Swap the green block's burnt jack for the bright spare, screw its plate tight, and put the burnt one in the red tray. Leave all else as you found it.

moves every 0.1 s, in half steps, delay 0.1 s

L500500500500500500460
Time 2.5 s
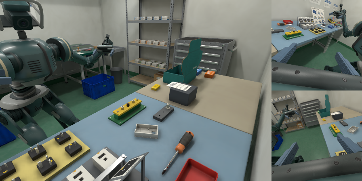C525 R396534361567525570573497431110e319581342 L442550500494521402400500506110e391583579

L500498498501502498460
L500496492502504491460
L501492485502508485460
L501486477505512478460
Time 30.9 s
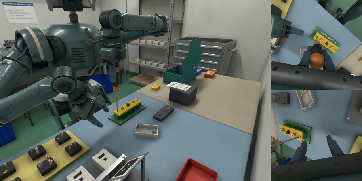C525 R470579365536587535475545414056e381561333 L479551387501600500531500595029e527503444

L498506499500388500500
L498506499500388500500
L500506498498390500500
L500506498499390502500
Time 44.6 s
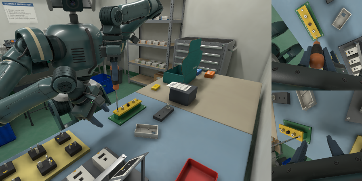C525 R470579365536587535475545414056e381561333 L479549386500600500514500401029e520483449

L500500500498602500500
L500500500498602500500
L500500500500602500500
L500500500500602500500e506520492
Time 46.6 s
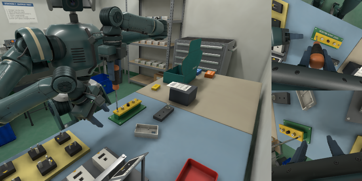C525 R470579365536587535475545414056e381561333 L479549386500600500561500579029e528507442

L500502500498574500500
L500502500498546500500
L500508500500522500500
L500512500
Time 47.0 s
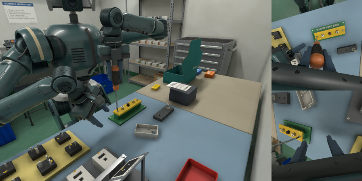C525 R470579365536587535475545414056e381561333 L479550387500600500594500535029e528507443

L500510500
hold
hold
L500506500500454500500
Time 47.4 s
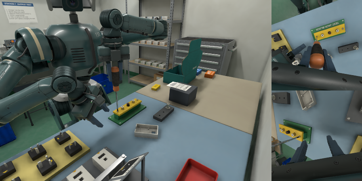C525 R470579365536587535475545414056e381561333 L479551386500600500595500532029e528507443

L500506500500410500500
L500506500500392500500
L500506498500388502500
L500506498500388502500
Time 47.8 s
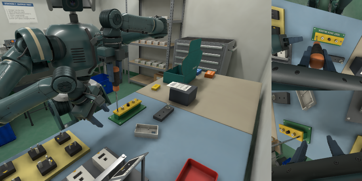C525 R470579365536587535475545414056e381561333 L479551387501600500558500581029e528505443

L498506499500390502500
L498506499500390500500e498478507
L498506499500388500500
L500506498500388502500
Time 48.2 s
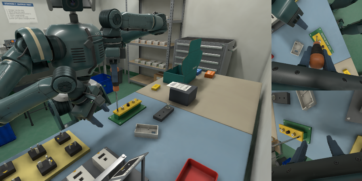C525 R470579365536587535475545414056e381561333 L479551387501600500481500598029e527501444

L500506498499388502500
L500506498498388500500
L497506497498390500500
L499506496498390500500e492472508
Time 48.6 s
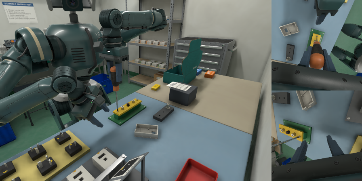C525 R470579365536587535475545414056e381561334 L479551387501600501415500553029e526496445

L499506496498388500500
L499506496498388500500
L499506496498388500500
L501504498498388500500
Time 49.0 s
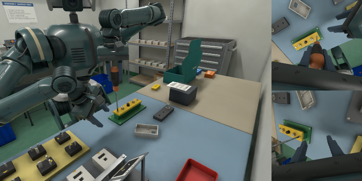C525 R470579365536587535475545414056e381561333 L479551387501600501403501475029e524490446

L500504498498390500500
L500504498498390500500
L500504498498390499500
L500504498498388500500e479464507
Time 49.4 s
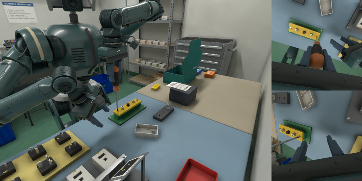C525 R470579365536587535475545414056e381561333 L479551387500600501451501413029e521485448

L499504496498388500500
L499504496500390500500
L500504498500400500500
L500494498498450500500
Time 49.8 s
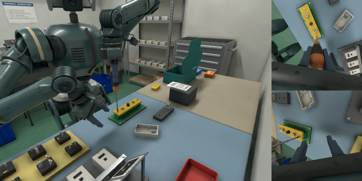C525 R470579365536587535475545414056e381561334 L479551386500600501530501404029e516478449

L500486498498508500500
L500486498498558500500
L500496500498588500500
L500500500498600500500
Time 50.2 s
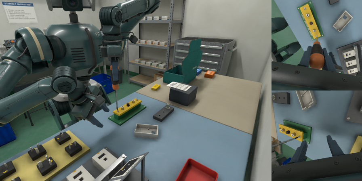C525 R470579365536587535475545415056e381561333 L479549386500600500514500401029e516477450

L500500500500602500500
L500500500500602498500
L500500500498602499500
L500500500498602500500
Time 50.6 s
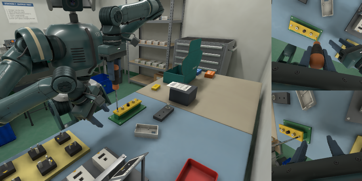C525 R470579364536587535475545414056e381561334 L479549386500600500442500419029e521484448

L500500500500602500500e511524495
L500500500500602500500
L498500500500604500500
L500500500498604500500
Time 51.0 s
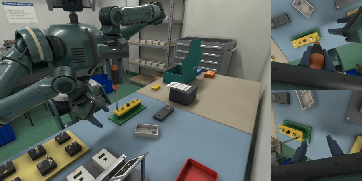C525 R470579364536587535475545415056e381561333 L479549386500600500402500482029e524490447

L500500502500602500500
L500500502500602500500e505518495
L500500500498602500500
L500500500498602500500
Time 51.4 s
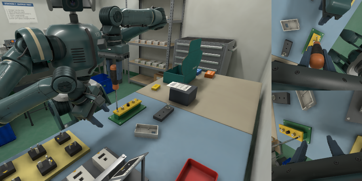C525 R470579365536587535475545414056e381561333 L479549386500600500417500556029e526495445

L500500500500604500500
L498500500500604500500
L498500500500602500500
L500500502498602500500
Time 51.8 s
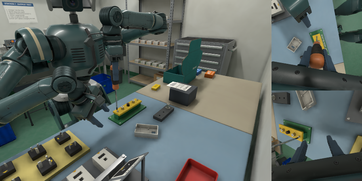C525 R470579364536587535475545415056e382561333 L479549386500600500479500598029e527500444

L500502502498604500500e503514497
L502500501500604500500
L500500500500602500500
L500500500500602500500
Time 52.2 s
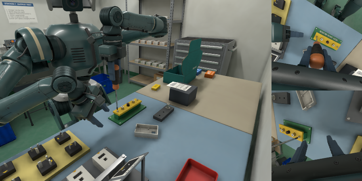C525 R470579365536587535475545414056e381561334 L479549387500600500553500585029e528504443

L500502500498598500500
L500502500498574500500
L502506500500546500500
L500510500500522500500
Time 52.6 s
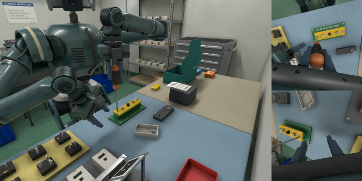C525 R470579365535587535475545415056e381561334 L479549387500600500593501538029e528508442

L500512500
L500508500500500500500
L500506500
hold
hold
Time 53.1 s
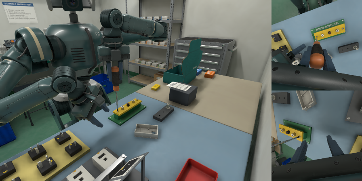C525 R470579365536587535475545414056e381561334 L479551386500600500595500532029e528509442

L500506500500452500500
L500506500502406500500
L500506500502390501500e499482506
L500506500500388502500
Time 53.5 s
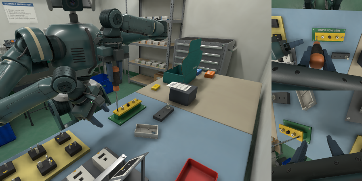C525 R470579365536587535475545414056e381561334 L479551386500600500573500569029e528508442

L498506500500386500500
L498506499502386500500
L498506499500386502500
L500506498500386502500
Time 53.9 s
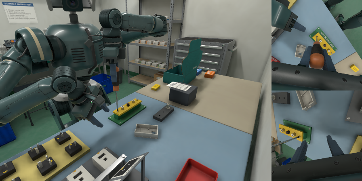C525 R470579365536587535475545414056e381561333 L479551386501600500498500600029e527503443

L500506498500386502500
L498506499500386500500
L498506499500386500500e496476507
L500506498498388500500
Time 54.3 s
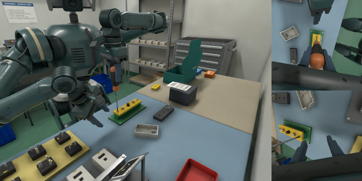C525 R470579365536587535475545414056e381561333 L479551386501600501425500566029e527499444

L500506498498386500500
L499506496498386500500
L499506496500386500500
L501506496498386500500e490470509
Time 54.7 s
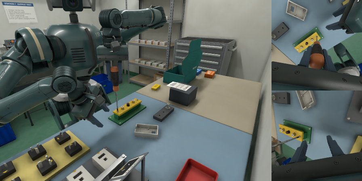C525 R470579365536587535475545414056e381561334 L479551387501600501400501499029e525494446

L501506498498386500500
L501506498498394500500
L500506498498434500500
L500506498498474500500
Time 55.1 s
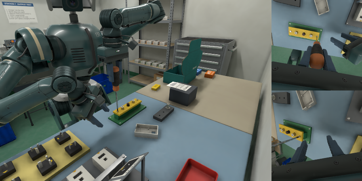C525 R470579365536587535475545414056e381561333 L479551386500600501437501423029e523488447

hold
hold
L500496498
L501488498498500500500
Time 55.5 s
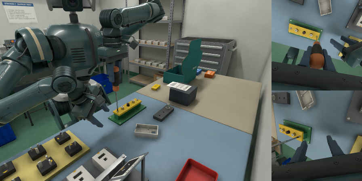C525 R470579365536587535475545414056e381561333 L479551386500600501441501420029e522487447

L505474505498502500500
L512468514498508500500
L524476529500516500500
L535486541500524500500
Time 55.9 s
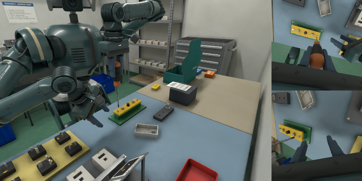C525 R470579365536587535475545415056e381561333 L481546388500600500437500422029e523486450

L543496549500530500500
L546502554500534500500
L549506556500534500500
L549506556500534500500
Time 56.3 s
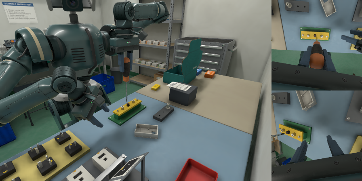C525 R470579365536587535475545415056e381561333 L489545398500600500423500436029e530488461

L546508553500532500500
L540510546502528500500
L529508534502520500500e512510540
L518506522500520498500e507506527
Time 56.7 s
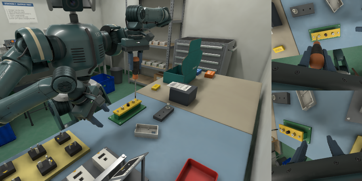C525 R470579365536587535475545415056e381561333 L500547410499600500409500458029e537493474

L509502510500550498500e507512511
L503500503500586500500e506516499
L500500500500604500500
L500500500500606500500
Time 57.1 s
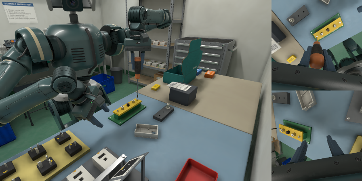C525 R470579365536587535475545415056e381561333 L502547412500600500400500493029e538495478

L498500500500606500500
L500500500498608500500e505518497
L500500500498606500500
L500500502500606500500
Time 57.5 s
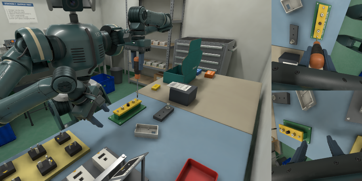C525 R470579364536587535475545414056e381561333 L502547412500600500433500574029e540500476

L500500500500606500500
L500500500500608500500e503514495
L500500500500608500500
L500498500500606500500
